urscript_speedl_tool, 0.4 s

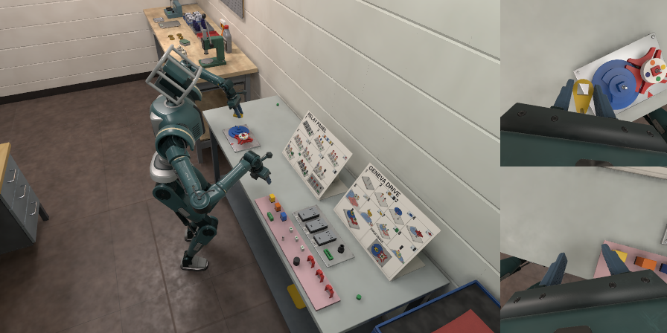R 58 1166 1225, 28 91 32, 76 0 -65, 66. L -73 1172 1833, 35 93 -10, -28 0 -96, 37. Base. Camera 1270, -1 66 75, 100 1 0

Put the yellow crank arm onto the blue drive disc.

speedl(in_tool([0.000, 0.000, 0.000, 0.00, 0.00, 0.00]), a=5) # right
rq_move(103) # right
speedl(in_tool([0.017, 0.064, -0.004, -0.28, 0.01, 0.66]), a=5) # left
rq_move(255) # left
set_base([0.000, 0.000, 0.000])
